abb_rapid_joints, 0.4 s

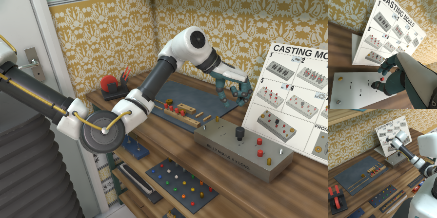R joints 28 39 92 9 -87 36, 516 -537 153, 0 -10 -100, 73 -68 7, 22, tips 15 28 124, 23 65 126, 7 66 126, -10 40 66, -22 39 60. Torso joints 332. Base. Camera -100 -854 522, 63 61 -48, 65 -75 -10
MoveAbsJ [27.7,38.7,92.1,9.4,-87.2,36.3], vmax, fine, tool0;
g_MoveTo 22.1;
Set_thumb [14.9,28.3,124.4];
Set_index [23.4,65.2,125.9];
Set_middle [6.6,65.6,125.7];
Set_ring [-10.1,40.2,65.8];
Set_little [-21.5,39.1,59.7];
Set_torso [331.8];
Set_base [0.0,0.0,0.0];

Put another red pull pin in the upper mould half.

MoveAbsJ [27.6,26.7,101.7,2.2,-93.0,30.2], vmax, fine, tool0;
Set_thumb [15.0,28.3,124.4];
Set_index [23.3,64.6,125.9];
Set_middle [6.6,65.7,125.7];
Set_ring [-10.2,40.2,65.4];
Set_little [-21.1,39.1,59.1];
Set_base [0.1,0.0,0.0];
